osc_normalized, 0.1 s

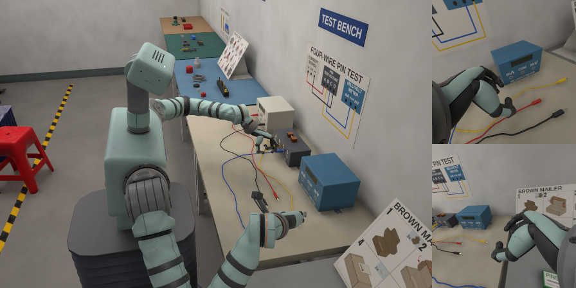R 418 -252 1055, 12 78 -61, 99 -15 0, 17, tips 14 19 90, 14 60 91, 6 37 62. L 520 177 968, 1 -53 -85, -100 -1 0, 16, tips 14 -19 90, 14 -60 92, 5 -36 62. Base. Camera 98 -886 1709, 16 84 -52, 98 -20 -1

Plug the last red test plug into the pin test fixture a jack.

[0.002, -0.001, -0.001, 0.000, 0.000, 0.000, 0.57, 0.000, 0.000, 0.000, 0.000, 0.000, 0.000, 0.000, 0.000, 0.000, 0.000, 0.000, 0.000, 0.000, 0.000, 0.000, 0.58, 0.000, 0.000, 0.000, 0.000, 0.000, 0.000, 0.000, 0.000, 0.000, -0.002, -0.075, 0.000]
